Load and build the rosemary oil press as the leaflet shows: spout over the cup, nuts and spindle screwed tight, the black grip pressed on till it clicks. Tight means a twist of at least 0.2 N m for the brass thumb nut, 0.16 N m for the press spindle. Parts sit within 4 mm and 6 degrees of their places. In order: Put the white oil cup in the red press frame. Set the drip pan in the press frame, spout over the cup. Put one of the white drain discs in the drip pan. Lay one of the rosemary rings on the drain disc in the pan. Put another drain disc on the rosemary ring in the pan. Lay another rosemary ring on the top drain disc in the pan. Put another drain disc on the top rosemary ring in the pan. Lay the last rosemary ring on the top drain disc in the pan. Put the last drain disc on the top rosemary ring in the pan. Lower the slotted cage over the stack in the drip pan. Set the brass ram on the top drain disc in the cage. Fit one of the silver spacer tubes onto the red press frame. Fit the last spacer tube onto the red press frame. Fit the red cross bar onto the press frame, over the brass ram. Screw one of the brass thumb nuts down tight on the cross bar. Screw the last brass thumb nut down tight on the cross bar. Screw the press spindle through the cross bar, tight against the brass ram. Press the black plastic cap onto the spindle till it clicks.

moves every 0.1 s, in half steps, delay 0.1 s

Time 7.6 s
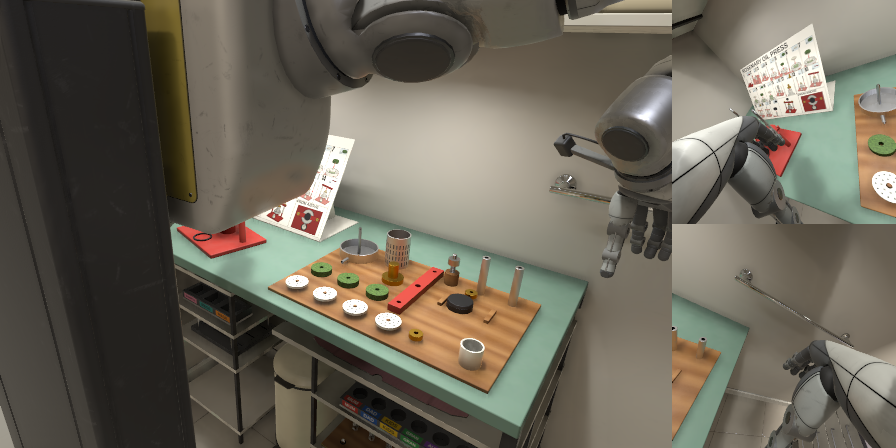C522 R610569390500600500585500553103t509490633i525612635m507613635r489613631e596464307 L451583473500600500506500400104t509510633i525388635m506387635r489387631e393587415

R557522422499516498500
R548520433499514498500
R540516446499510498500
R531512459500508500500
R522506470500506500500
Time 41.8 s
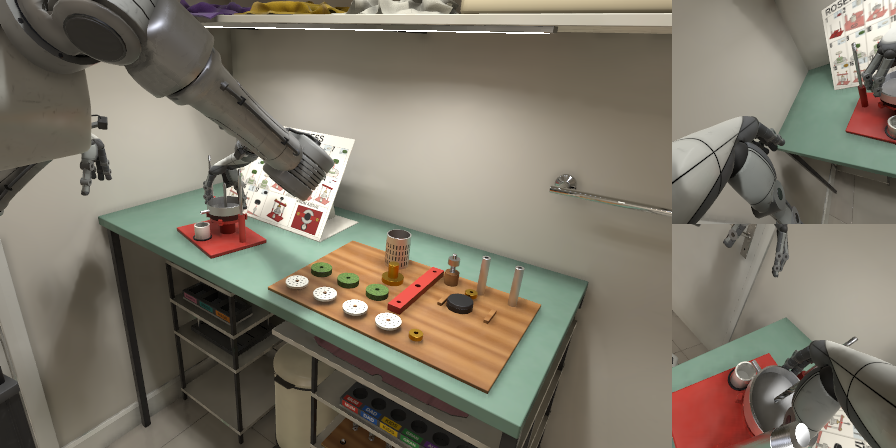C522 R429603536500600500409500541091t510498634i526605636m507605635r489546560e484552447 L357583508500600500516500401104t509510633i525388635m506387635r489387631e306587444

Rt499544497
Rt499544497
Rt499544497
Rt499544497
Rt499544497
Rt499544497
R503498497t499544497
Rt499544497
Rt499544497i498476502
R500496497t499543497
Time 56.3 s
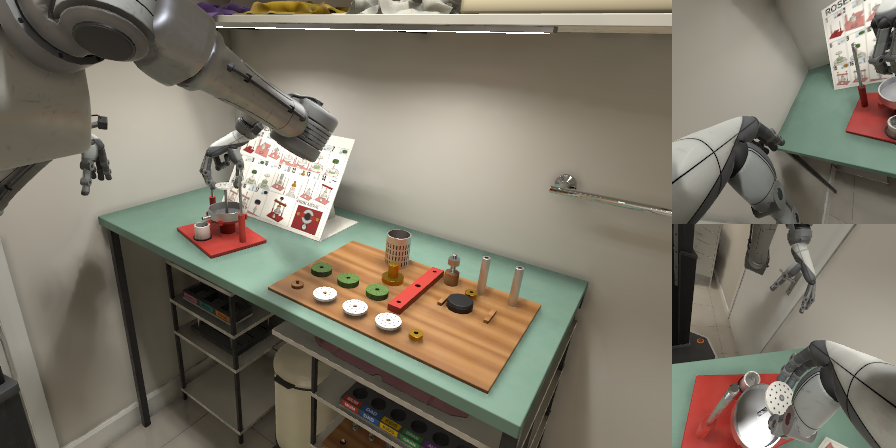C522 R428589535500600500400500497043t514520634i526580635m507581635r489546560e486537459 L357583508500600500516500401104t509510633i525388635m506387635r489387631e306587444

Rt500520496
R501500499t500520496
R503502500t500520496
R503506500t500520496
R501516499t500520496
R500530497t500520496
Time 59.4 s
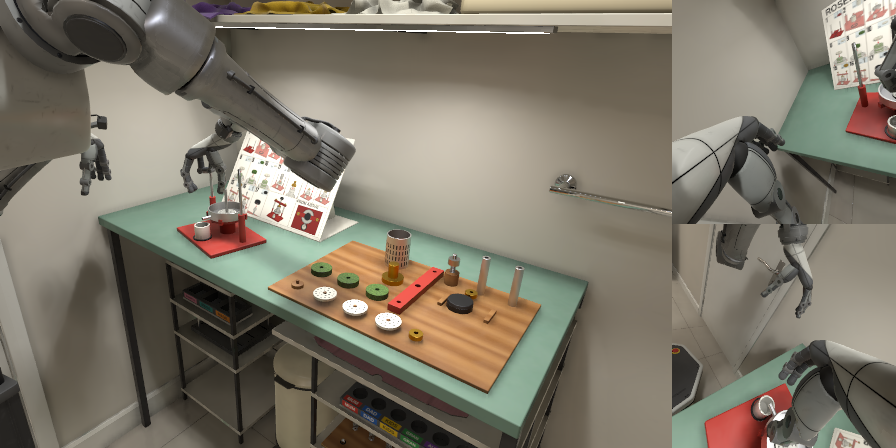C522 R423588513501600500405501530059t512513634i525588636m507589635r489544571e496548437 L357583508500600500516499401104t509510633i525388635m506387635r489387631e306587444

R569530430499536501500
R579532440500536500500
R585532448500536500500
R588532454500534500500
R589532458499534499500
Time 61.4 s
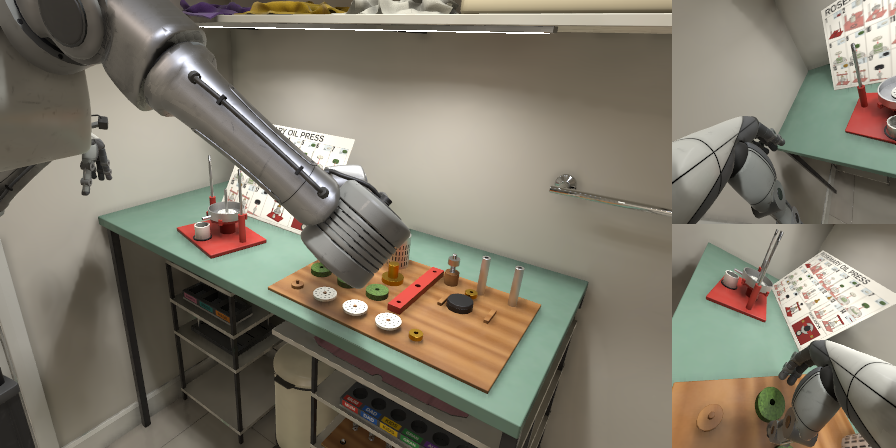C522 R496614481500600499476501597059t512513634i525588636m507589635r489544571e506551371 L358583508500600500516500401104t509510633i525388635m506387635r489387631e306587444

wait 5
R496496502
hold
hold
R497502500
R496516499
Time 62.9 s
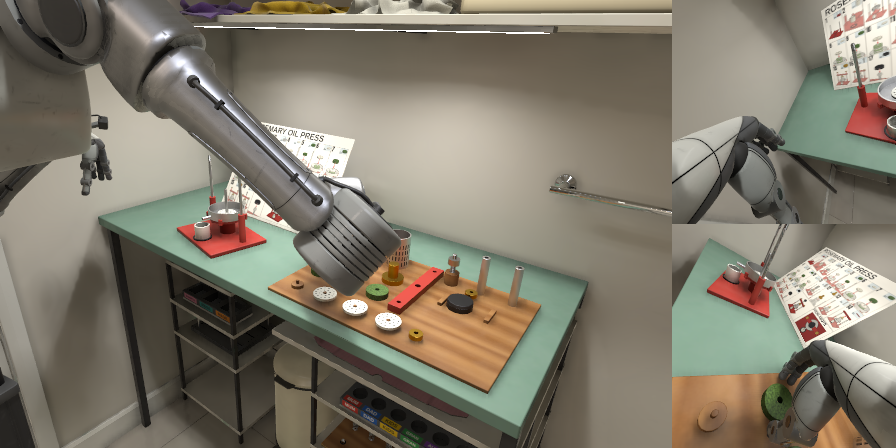C522 R495620482500600500476500597058t513513634i525588636m507589635r489544571e504555372 L358583508500600500516500401104t509510633i525388635m506387635r489387631e306587444

R496500499t501505500i500495500m500495500
Rt501504500i500495500m500495500
Ri500495500m500495500
R499498499t500499500i500495500m500495500
Rt500506499i500497499m500498499r500500499
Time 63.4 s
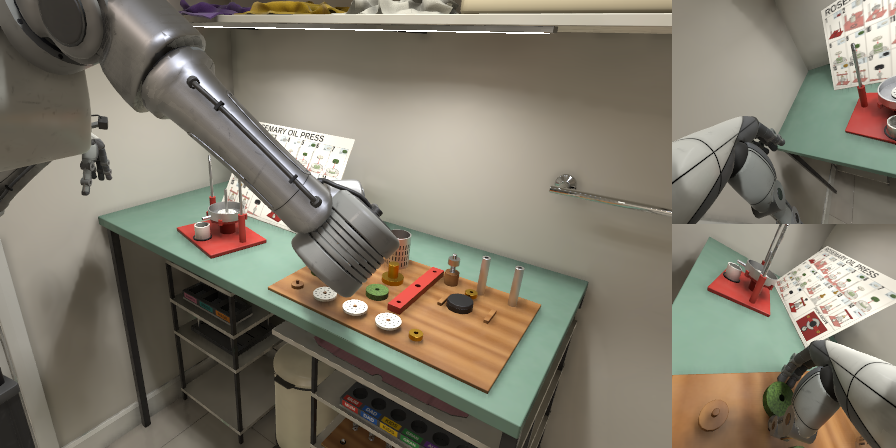C522 R495621482500600500476500597046t513518634i525580636m507581635r489544571e503555372 L358583508500600500516500401104t509510633i525388635m506387635r489387631e306587444

Rt501514498i500495499m500496499r500500497
Rt502521496i499493498m500494498
Rt501519497r500500497
R496494499t501519497i499490498m499491498r500500497
R492474500t501518497r500500497
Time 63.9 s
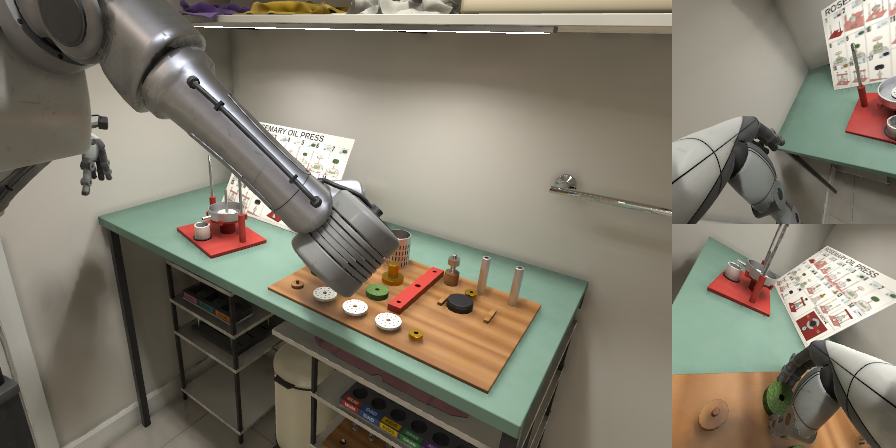C522 R495621482500600500476500597043t514521633i526580635m507581635r489544568e503555372 L358583508500600500516500401104t509510633i525388635m506387635r489387631e306587444

R480452503500496500500t501518497r500500497
R454440511500484500500t501518497r500501497
R426440518500474500500t501518496r500501497
R407446522500470500500t501518496r500501497
R402456525500468500500t501518496r500501497e504504554
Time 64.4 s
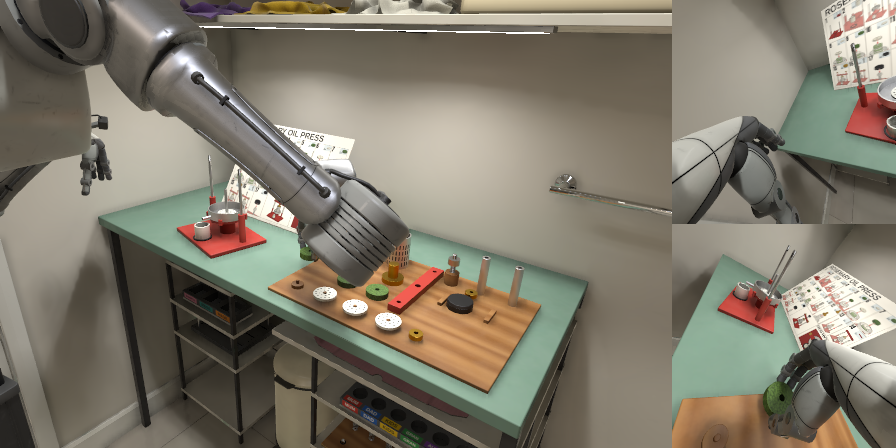C522 R484609484500600501464499593043t514521634i526579635m506580635r489545563e507552376 L358583508500600500516500401104t509510633i525388635m506387635r489387631e306587444

R396462528499464501500t501518496e500508564
R393466529499464501500t501518496r500501499
R393468531500464500500t501518496
R396470534501464501500t501518496
R396470537500464503500t501518497
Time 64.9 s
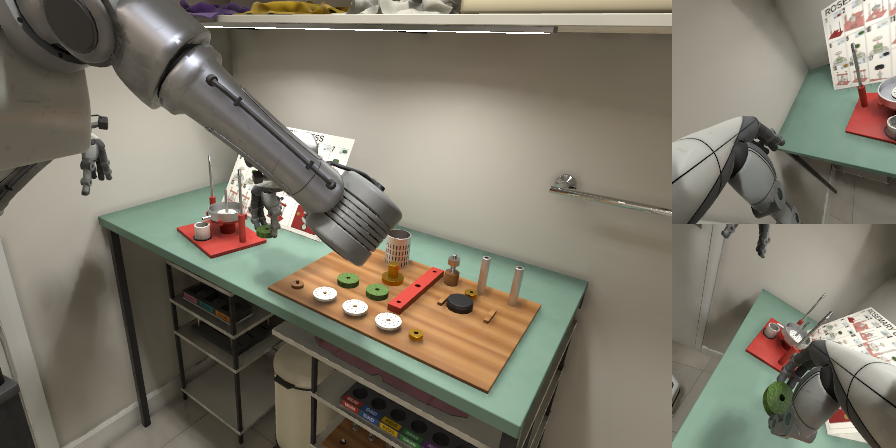C522 R460601491501600500439500579043t514521634i526580635m506580635r489546560e506554391 L358583508500600500516500401104t509510633i525388635m506387635r489387631e306587444

R398470538499464501500t501518497
R401470544500464500500t501518496m501491497
R404470549500466500500t501518496
R408470556500466503500t501518496
R418470563500464503500t501518497m500491498
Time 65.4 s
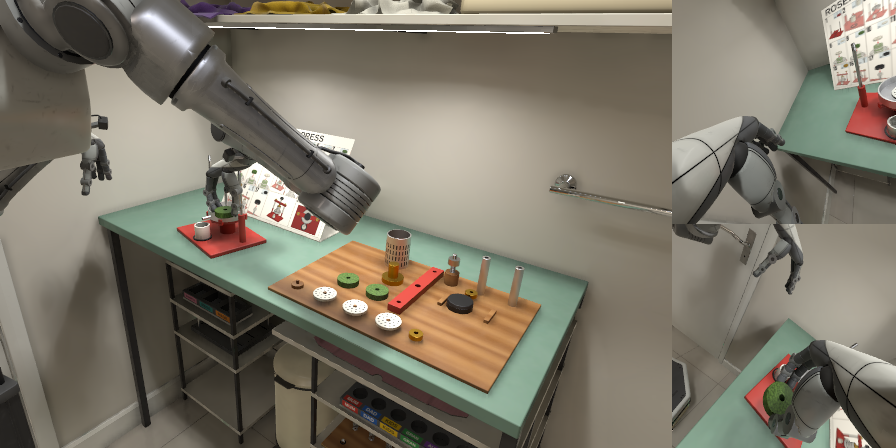C522 R433593503501600500417500555043t514521634i526579635m507580635r489546560e501554418 L358583508500600500516500401104t509510633i525388635m506387635r489387631e306587444

R437470578501464501500t501518497
R462472590500466500500t501518497e457460613
R497474591500468500500t501519496
R526478580501470501500t501519496
R541486561501476501500t501518496
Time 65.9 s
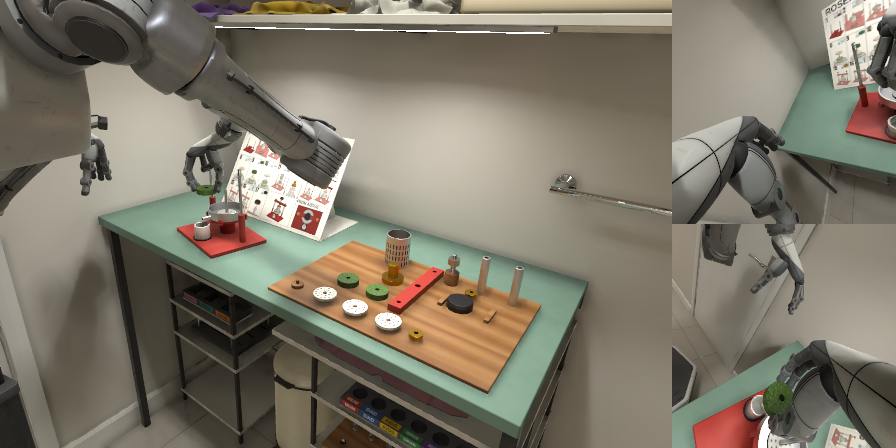C522 R421586527500600499403500522043t514521634i526579635m507580635r489546560e490541451 L357583508500600500516500401104t509510633i525388635m506387635r489387631e306587444

R541494541501480501500t501518496
R528504523t501518496
R513514510501496499500t501518496
R504512501t501518496
Rt501518496
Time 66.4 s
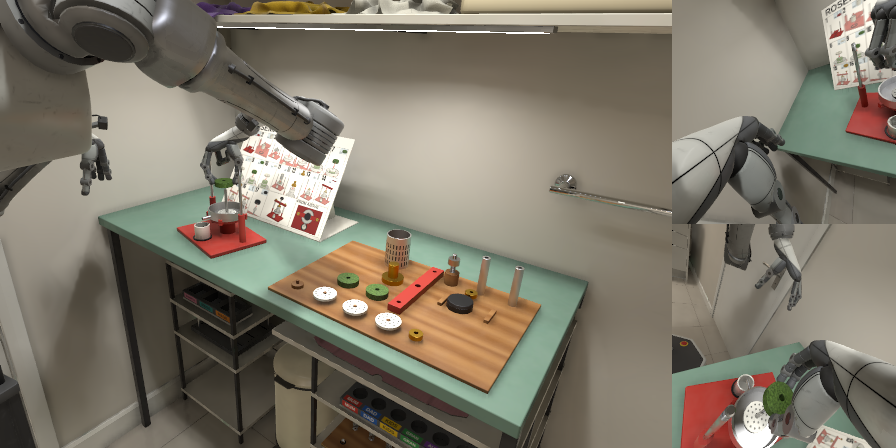C522 R428587535500600500400500510043t514521634i526579635m507580635r489546560e488538456 L358583508500600500516500401104t509510633i525388635m506387635r489387631e306587444

Rt501518496
Rt501518496
Rt501518496
Rt501518496
Rt501518496
Rt501518496
R500498497t501518496
R501498496t501518496
Rt501518496i498490498
Rt501518496
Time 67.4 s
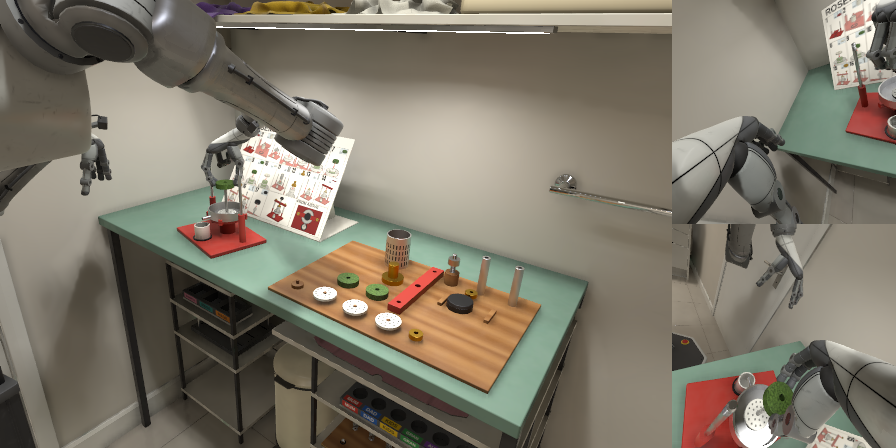C522 R429588535500600500401500510043t514521634i526579635m507580635r489546560e488538456 L357583508500600500516500401104t509510633i525388635m506387635r489387631e306587444

Rt501518496
Rt501518496
R500500497t501518497
R500502497t501518497
R500506497t501518496m500491497
R499512499t501519496
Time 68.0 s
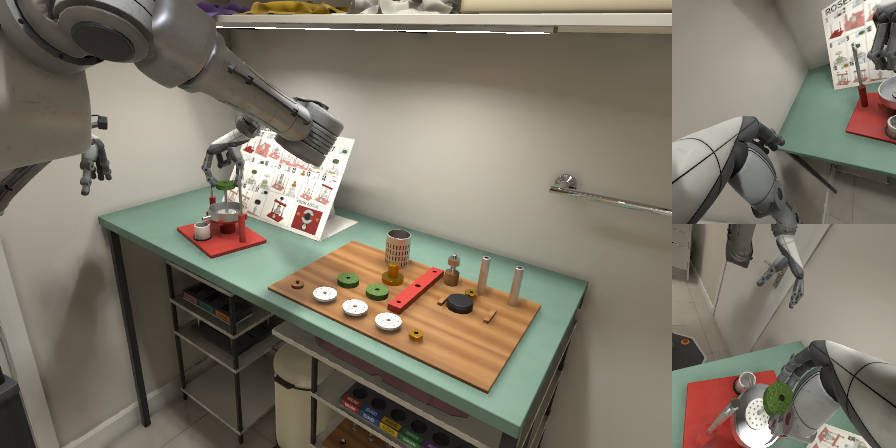C522 R429588535500600500401500510043t514521634i526579635m507580635r489546560e488538456 L357583508500600500516500401104t509510633i525388635m506387635r489387631e306587444

R499524499t501519496
R501534499t501519497
R501540499t501519497
R500542497t501519497
R500540497t501519496
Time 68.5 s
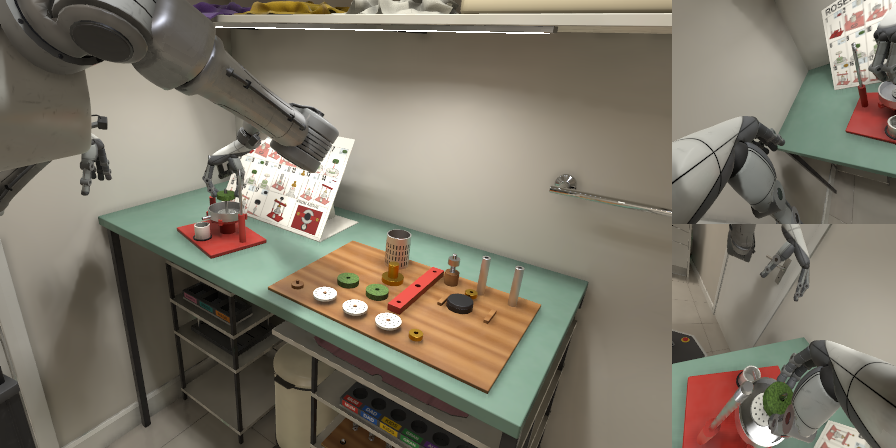C522 R429597535500600500401500510043t514521634i526579635m507580635r489546560e486541455 L357583508500600500516500401104t509510633i525388635m506387635r489387631e306587444

R500532497t501519496
R500524497t501519496
R500516497t501519496
R500508497t500510499i499495500m500495499
R500504497t500499500i500499500m500499500
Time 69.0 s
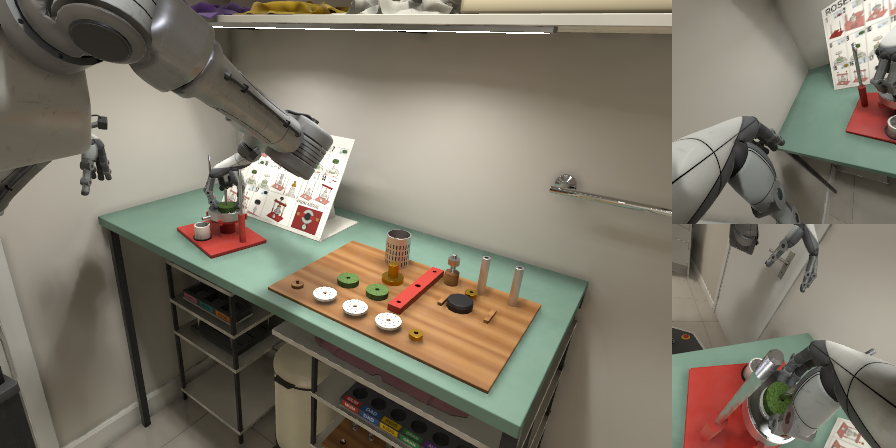C522 R429604535500600500401500510043t514521634i526580635m507580635r489546560e483545455 L357583508500600500516500401104t509510633i525388635m506387635r489387631e306587444

Ri500501500m500501500
hold
Rt500499500i500501500m500501500
Ri500501500m500501500
Rt499497500i500504500m500503500
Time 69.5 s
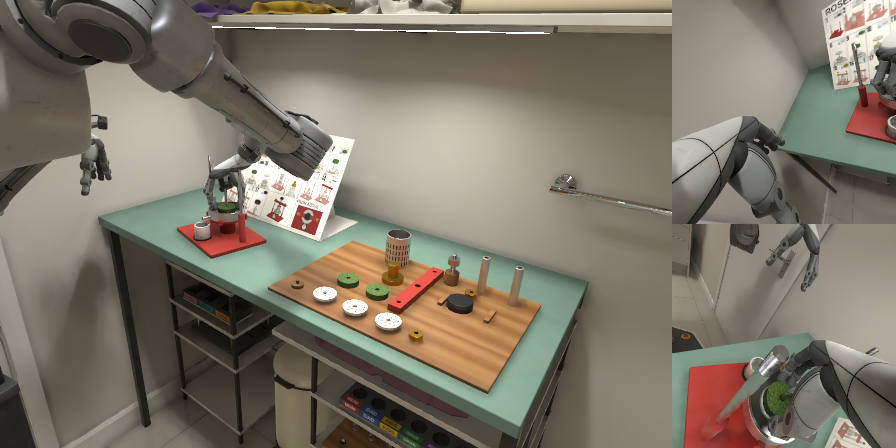C522 R429605535500600500401500510047t513518634i526581635m507582635r489546560e483545455 L357583508500600500516500401104t509510633i525388635m506387635r489387631e306587444

Ri500503500
Rr500499503
R499484499t500498500i500502500m500502500r500499506
R499460499t499497500i500504500m500504500r500497507
R490440488500502500500r500498507
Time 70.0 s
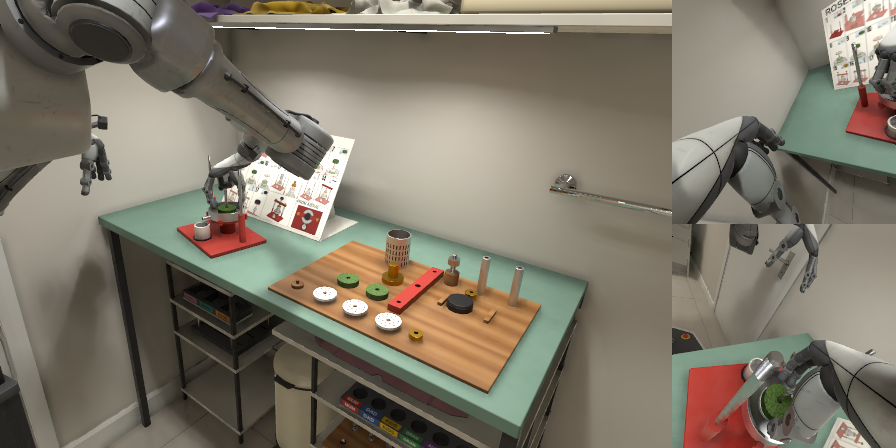C522 R429601535500600500401500510055t513515634i526586635m507587635r489544566e484544455 L357583508500600500516500401104t509510633i525388635m506387635r489387631e306587444

R474430470500510500500
R462446445500518500500r500500503
R461476416500526500500
R477504399499530501500
R501516394499530501500
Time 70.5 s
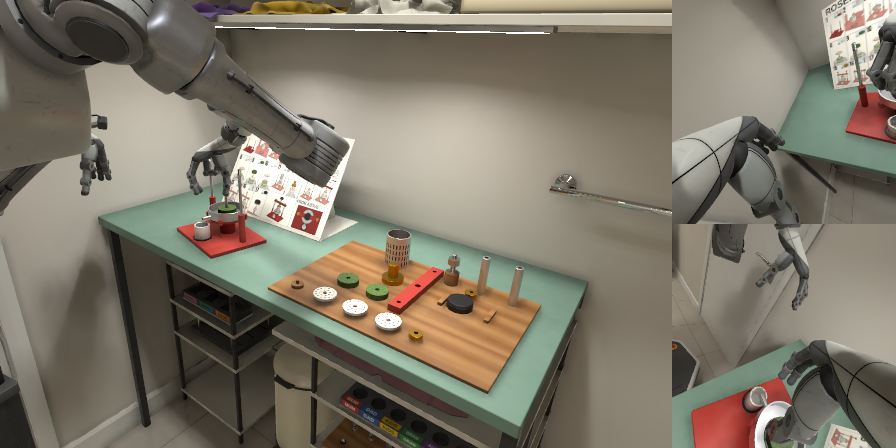C522 R421591519501600501404500528059t512513634i526588635m507589635r489543571e493548442 L357583508500600500516499401104t509510633i525388635m506387635r489387631e306587444

R528520394499530501500
R547522401499530501500
R560522408499530501500
R568522413499530501500
R575520420499530499500
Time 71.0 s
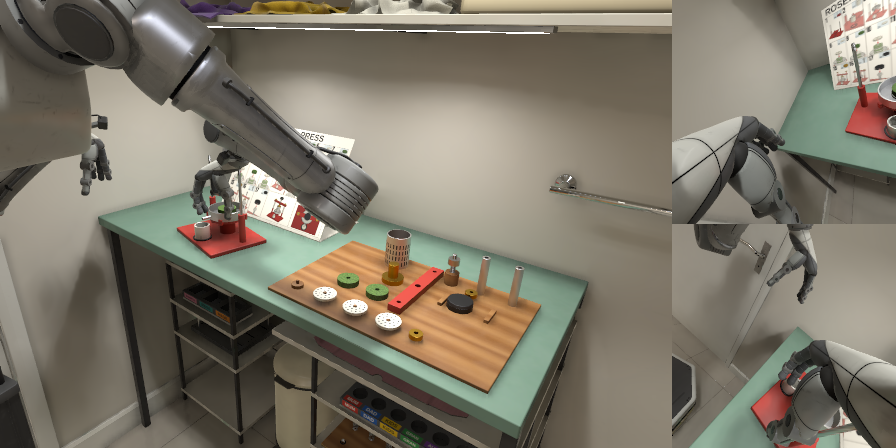C522 R434596494499600501416499554059t512513634i526588635m507589635r489543571e503555410 L358583508500600500516500401104t509510633i525388635m506387635r489387631e306587444

R580520424499530499500
R580520427499530499500
R583522430499530499500
R586520432500530500500e507476388
R589520435500530500500
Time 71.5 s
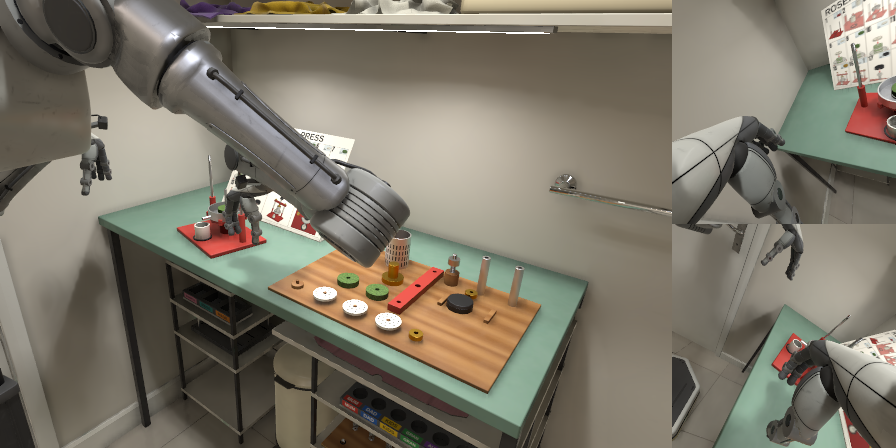C522 R454601477500600500432500573059t512513634i526588635m507589635r489543571e508551384 L358583508500600500516500401104t509510633i525388635m506387635r489387631e306587444

R587520437499530499500
R587520439499530499500
R590520442499532499500
R590518442500530497500
R590518442500530497500
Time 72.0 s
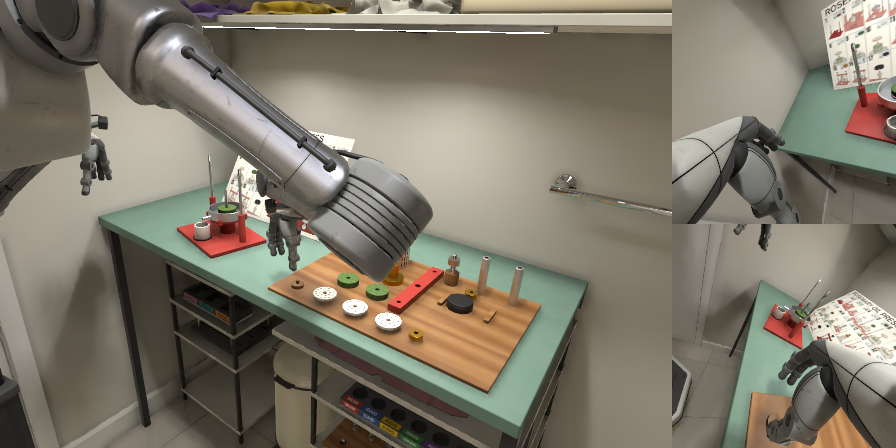C522 R481607459499600500458500591059t512513634i526588635m507589635r489543571e509539353 L358583508500600500516500401104t509510633i525388635m506387635r489387631e307587444

R590520442499530499500
R588518445499530499500
R586516449501530499500e482478452
R579516454501526499500e482486461
R565514460500522497500e488488472
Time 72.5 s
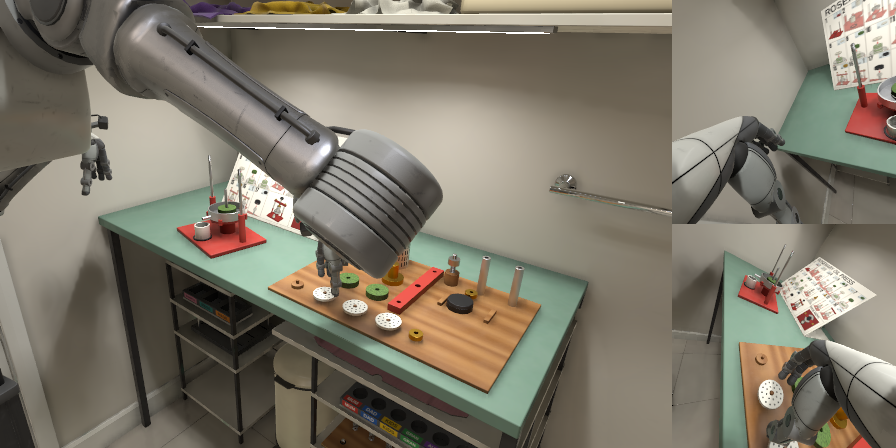C522 R504612445499600501483499599059t512513634i526588635m507589635r489543571e506530339 L358582508500600500516500401104t509510633i525388635m506387635r489387631e306587444

R550510470499518499500e492492482
R536506479499514499500
R522504488
hold
R500498497
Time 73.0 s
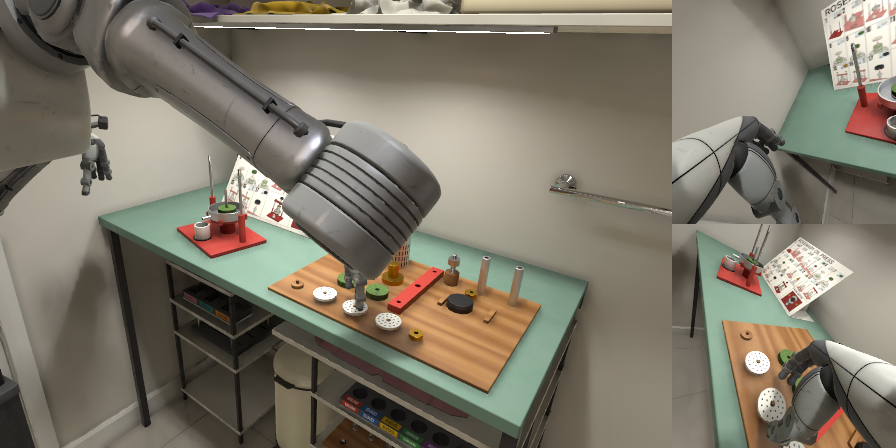C522 R514614440500600500493500600059t512513634i526588635m507589635r489543571e505528337 L358583508500600500516500401104t509510633i525388635m506387635r489387631e306587444

hold
hold
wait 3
R496498502
hold
hold
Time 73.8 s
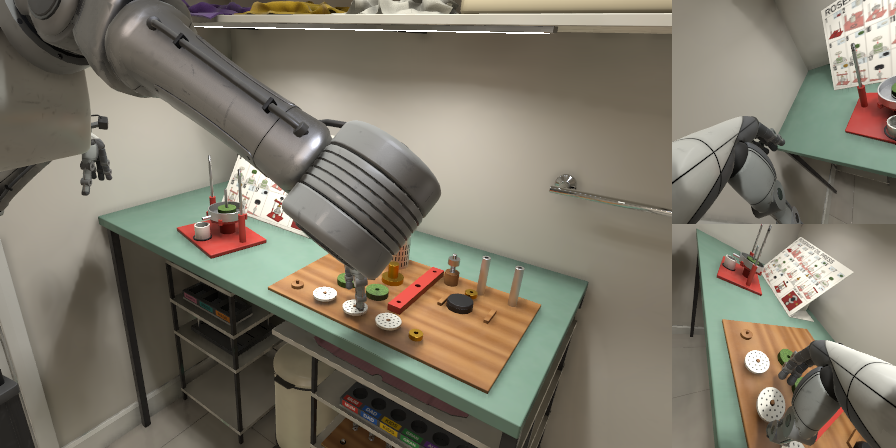C522 R514614441500600500493500600059t512513634i526588635m507589635r489543571e504529337 L358583508500600500516500401104t509510633i525388635m506387635r489387631e306587444

R496498499
hold
R497500497500502500500
R497516497
R496530499501502499500
R497530500
R497522500t500502500i499498500m500498500
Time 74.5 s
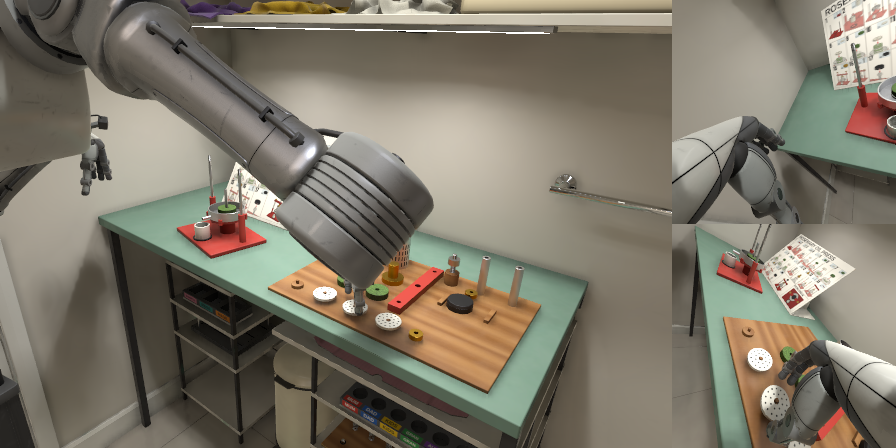C522 R513618440500600500494500600059t512513634i526588635m507589635r489543571e502533337 L358583508500600500516500401104t509510633i525388635m506387635r489387631e306587444

R497510500t501505500i499495500m500495500
R497504500
Rt501504500i500495500m500495500
Rt501504500i500495500m500495500
Rt501504500i500495500m500495500
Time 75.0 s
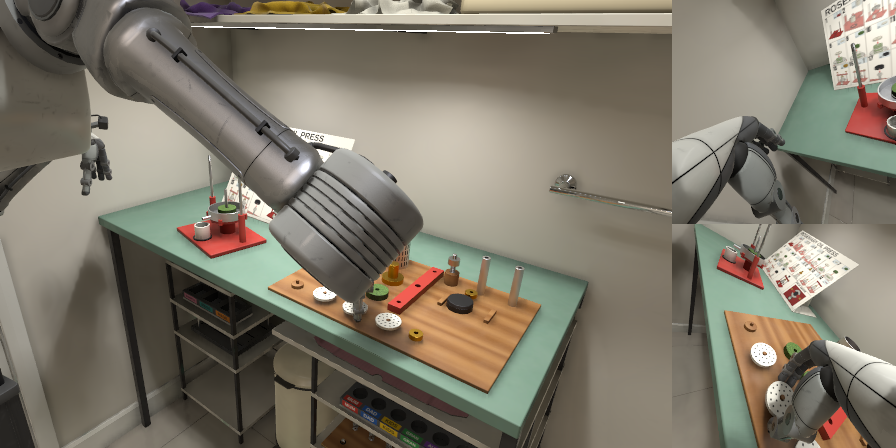C522 R513621441500600500494500600049t513518634i525583635m507584635r489543571e502535337 L358583508500600500516500401104t509510633i525388635m506387635r489387631e306587444

Rt500499500i500495500m500499500
Rt500506499i500497499m500497499
Rt501515497i500494499m500494498r500500497
R497494497t502522495i499492498m500491497
R494474500t501520496r500500497
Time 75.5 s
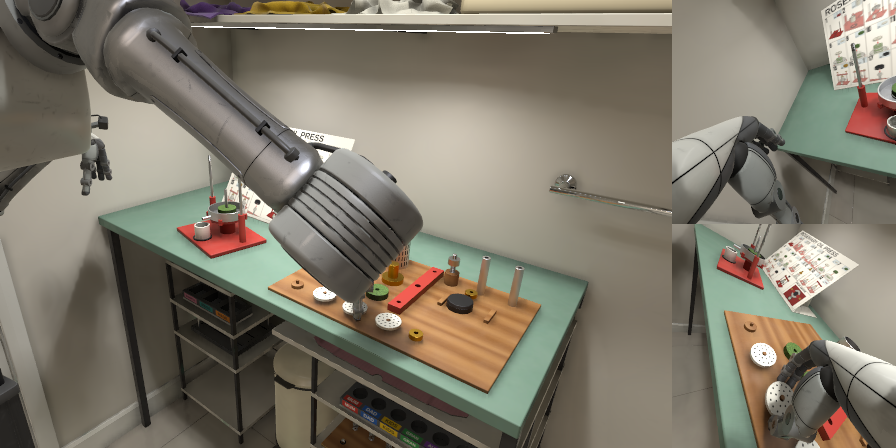C522 R513621441500600500494500600044t514520634i526580635m507581635r489543569e502535337 L358583508500600500516500401104t509510633i525388635m506387635r489387631e306587444

R486452506500496500500t501520496i499489498m499489497r500500497
R464440521500486500500t501519496r500500497
R440438534500478500500t501520496r500500497
R422448548500472500500t501520496r500501497
R414460553499468501500t501520496r500501497
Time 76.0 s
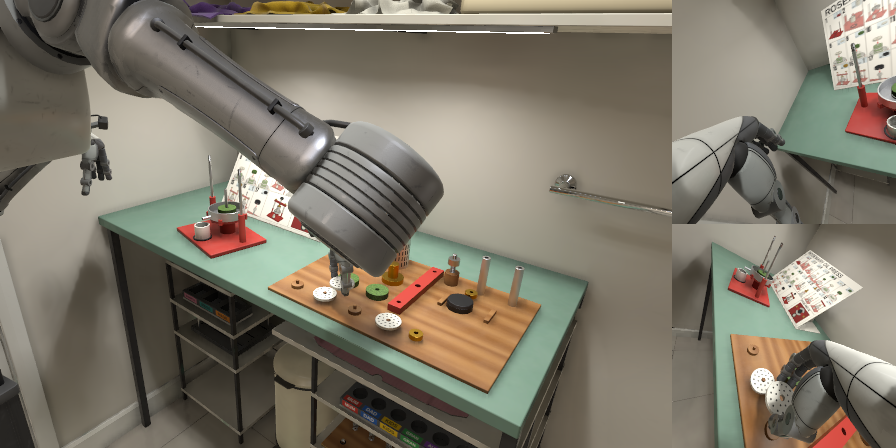C522 R502607447501600501480500598043t514521634i526580635m506581635r489544564e507529340 L358583508500600500516500401104t509510633i525388635m506387635r489387631e306587444

R410468555499466501500t501520496r500501497
R408474556500466500500t501520496r500501498
R408478556501466501500t501520496r500501498e515536569
R407478558500466503500t501520496r500502499e512540577
R407478558500466503500t501520496m500490498
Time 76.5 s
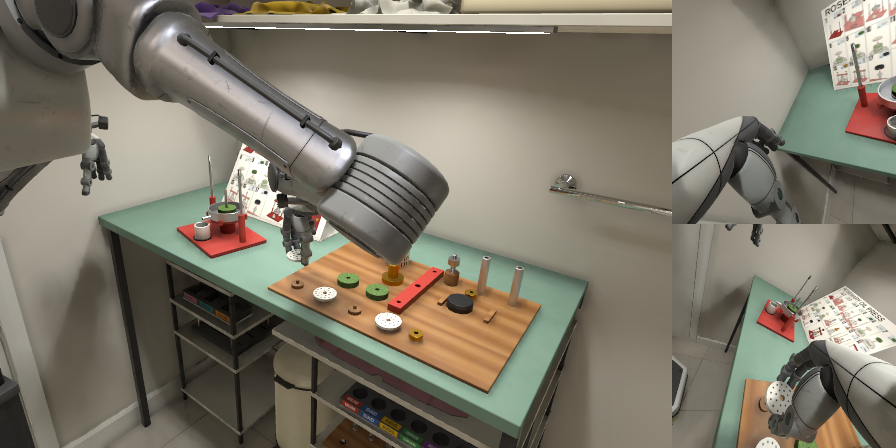C522 R481602461501600500454500589043t514521634i526580635m506581635r489545561e511534353 L358582508500600500516500401104t509510633i525388635m506387635r489387631e306587444

R407480561501464501500t501520496
R410480561500464500500t501520496
R410480561500466500500t501520496
R411480562501466501500t501520496i498489498
R411480562500466503500t501520496
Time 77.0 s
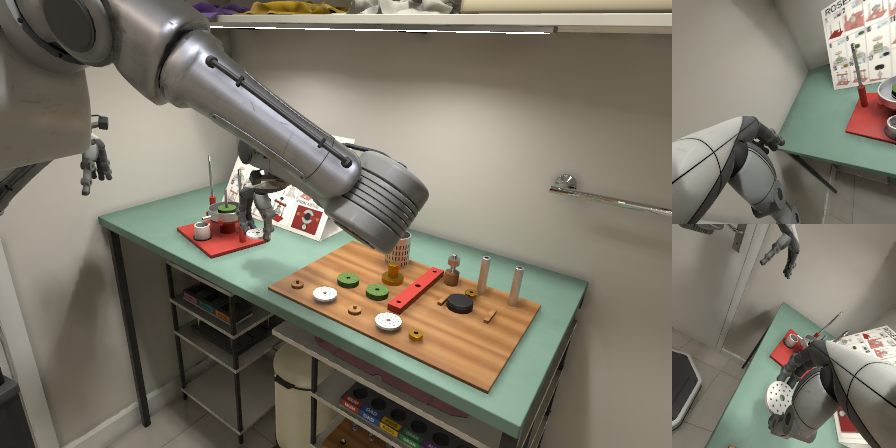C522 R457597477501600500428500570043t514521634i526580635m507581635r489547561e513544379 L358583508500600500516500401104t509510633i525388635m506387635r489387631e306587444

R413478563499466501500t501520496
R414478565500466500500t501520496
R416480569501466501500t501520496e468512621
R417480570501466501500t501520496
R420480570501468501500t501520496
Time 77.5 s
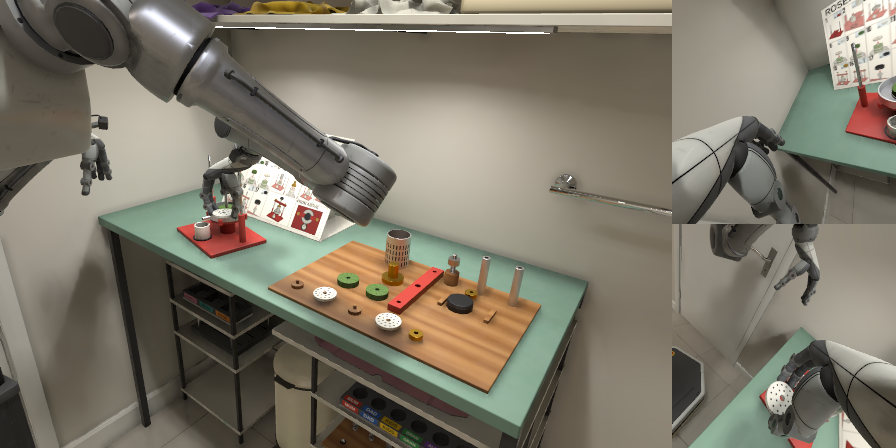C522 R433592497500600500409500541043t514521634i526580635m506581635r489547561e505549418 L358583508500600500516500401104t509510633i525388635m506387635r489387631e306587444

R426480573501468501500t501520496
R432480578500466500500t501520496
R440480584500466500500t501520496
R459480593501468501500t500520496
R483482594503468500500t500520496
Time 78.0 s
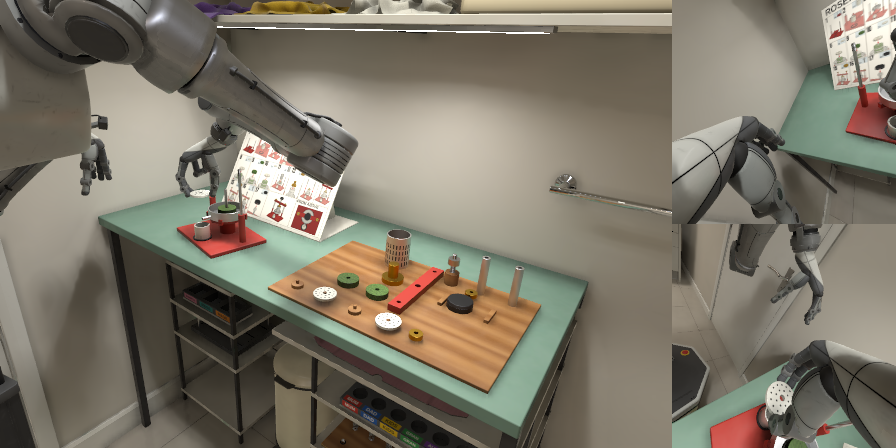C522 R417588517500600499401500513043t514521634i526580635m506581635r489547561e495544444 L358583508500600500516500401104t509510633i525388635m506387635r489387631e306587444

R521486580503470500500t500520496
R550492561503472500500t500520496
R561498538501476501500t500520496
R553506520500482500500t500520496
R534514507501490499500t500520496
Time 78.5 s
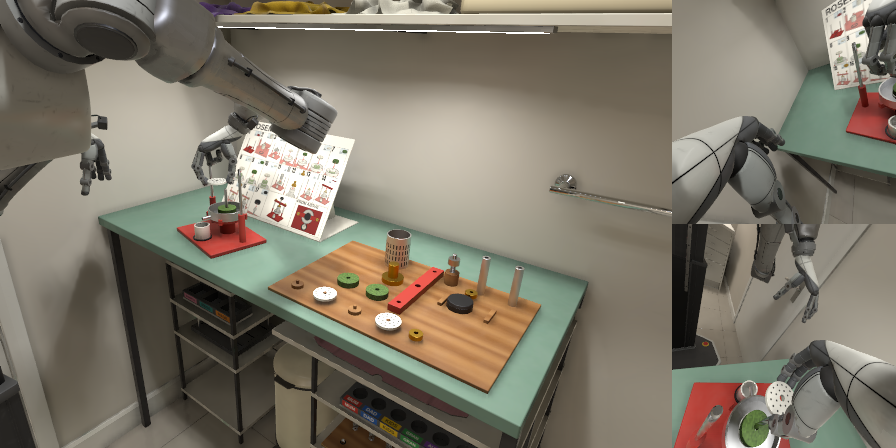C522 R427587534499600500401499486043t514520634i526580635m506581635r489547561e485533462 L358583508500600500516500401104t509510633i525388635m506387635r489387631e306587444

R514516502501496499500t500520496
R504512498t500520496
R500504497t500520496
Rt500520496
Rt500520496m501490497
Rt500520496
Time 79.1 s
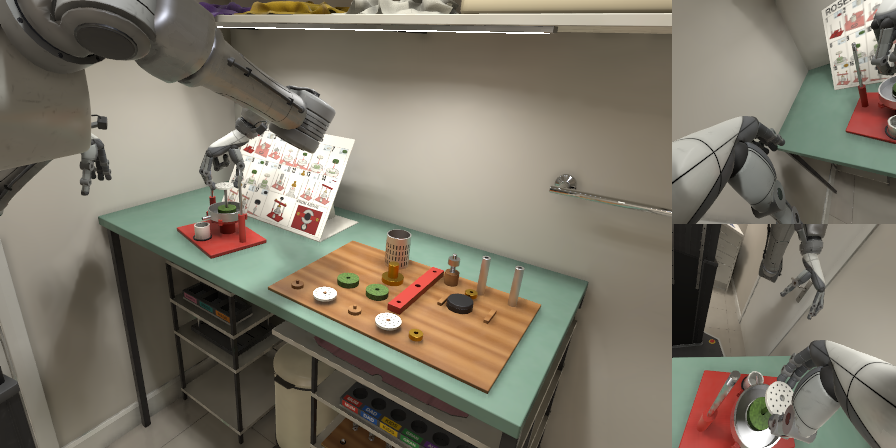C522 R428590535500600500401500484043t514520634i526580635m506581635r489547561e484533462 L357583508500600500516500401104t509510633i525388635m506387635r489387631e306587444

Rt500520496
Rt500520496
Rt500520496
R501498496t500520496
Rt500520496m499490497
Rt500520496
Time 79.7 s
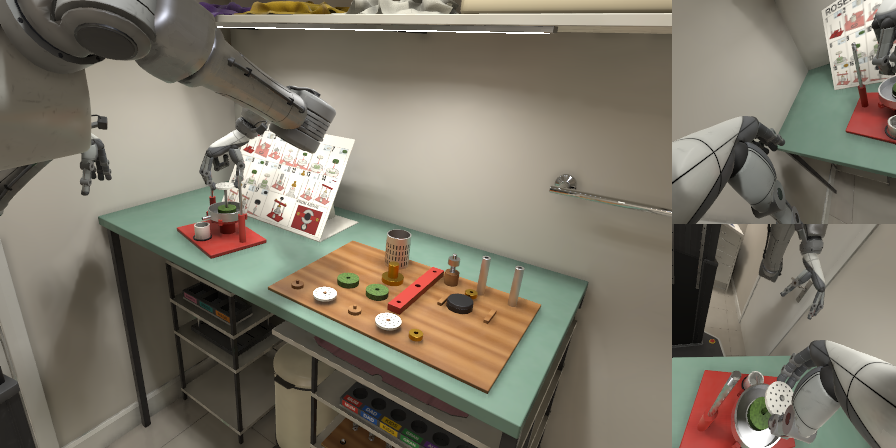C522 R429590535500600500401500485043t514520634i526579635m508581635r489547561e485534462 L357583508500600500516500401104t509510633i525388635m506387635r489387631e306587444

Rt500520496
Rt500520496
Rt500520496
Rt500520496
R500500500t500520496
R501508501t500520496
R500516500t500520496
R499528499t500520496
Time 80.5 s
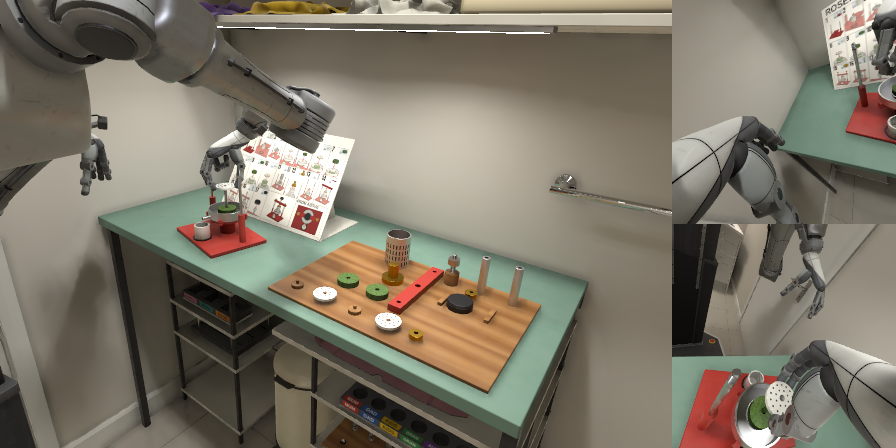C522 R429591535500600500401500485043t514520634i526579635m507580635r489547561e484534462 L357583508500600500516500401104t509510633i525388635m506387635r489387631e306587444

R500540497t500520496
R500544497t500520496
R500538497501500499500t500520496
R500528497t500520496
R500520497t500520496
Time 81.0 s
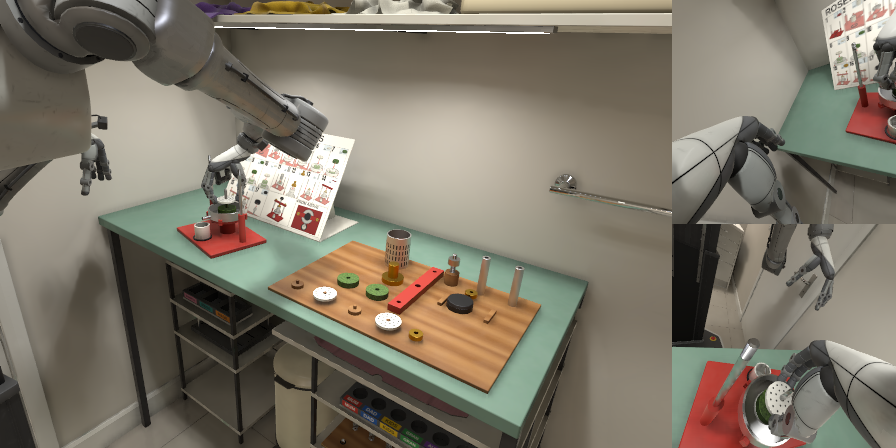C522 R429601535500600500401500485043t514520634i526579635m507581635r489547561e480538462 L357583508500600500516500401104t509510633i525388635m506387635r489387631e306587444

R500512497t500510499i499495500m500495499
R500506497t500499500i500499500m500499500
R500502497i500501500m500501500
hold
Rt500500499i500501500m500501500
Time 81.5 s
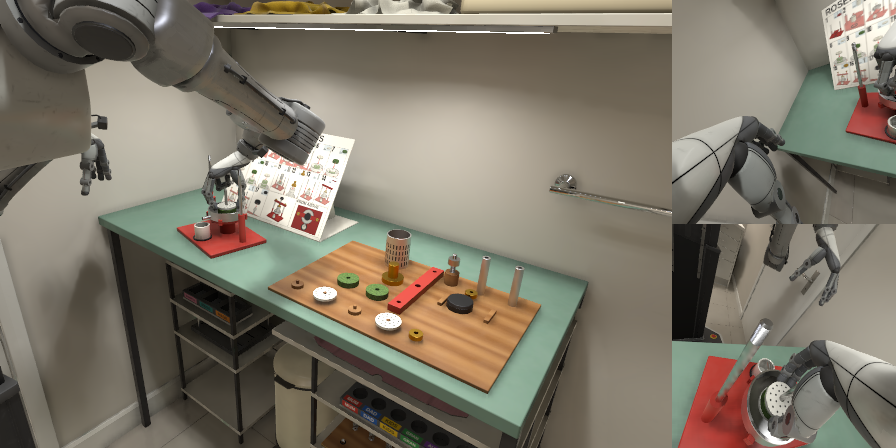C522 R429604535500600500401500485046t513518634i526580636m507581635r489547561e480539461 L357583508500600500516500401104t509510633i525388635m506387635r489387631e306587444

Rt500499500i500501500m500501500
Rt500497500i500503500m500503500
hold
Rt500499500r500499503
R500486497t500498500i500503500m500502500r500498506
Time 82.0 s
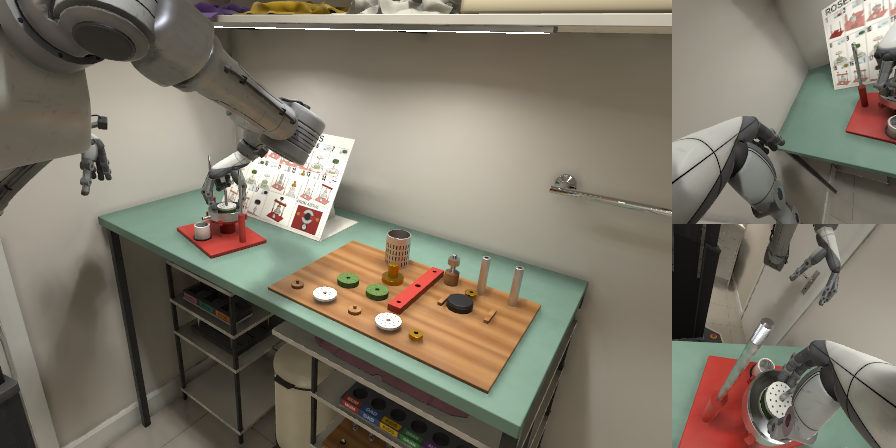C522 R429604535500600500401500485052t513516634i526583635m507585635r489547561e480539461 L357583508500600500516500401104t509510633i525388635m506387635r489387631e306587444

R498462496t500497500i500505500m500504500r500497507
R490438490500504500500r500498507
R478422479500510500500
R468424458500520500500r500500503
R460446435499528501500
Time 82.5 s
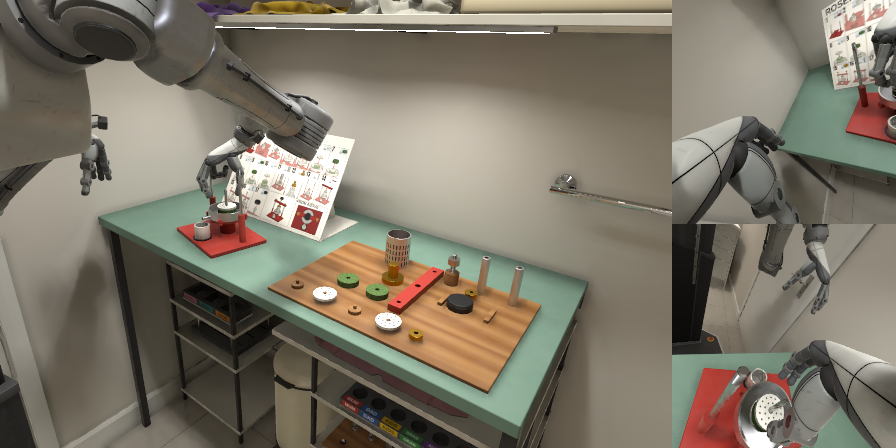C522 R426590533501600501401501490059t512513634i526589635m507589635r489543570e487536458 L357583508500600500516499401104t509510633i525388635m506387635r489387631e306587444

R469472416499534501500
R496494408499536501500
R523510409499536501500
R546520417499536501500
R562524426499536501500
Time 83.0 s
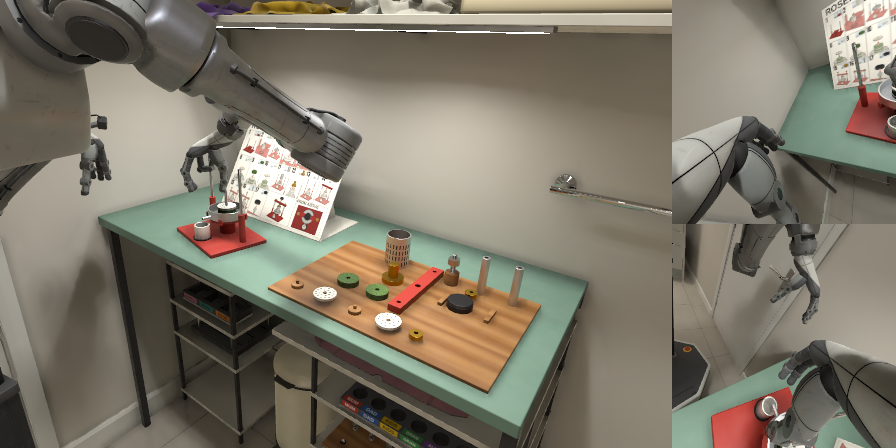C522 R424586511501600501402501521060t512513634i526589635m507589635r489543571e501544435 L357583508500600500516499401104t509510633i525388635m506387635r489387631e306587444

R572528433499538501500
R576528440499538501500
R579528445500536500500
R582526451500536500500
R584526455499536499500
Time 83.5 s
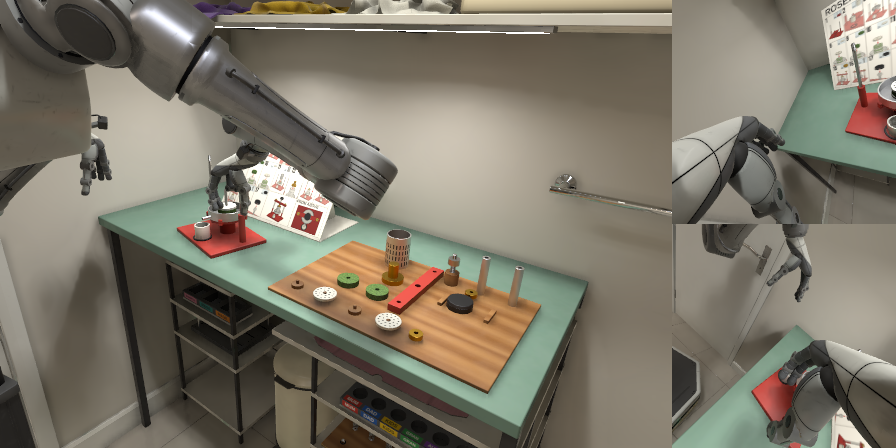C522 R444594495500600500415500553060t512513634i526589635m507589635r489543571e510547405 L358583508500600500516500401104t509510633i525388635m506387635r489387631e306587444

R585528457499536499500
R586528458499536499500
R587526461500536500500
R588526462501536499500
R587526464500536497500
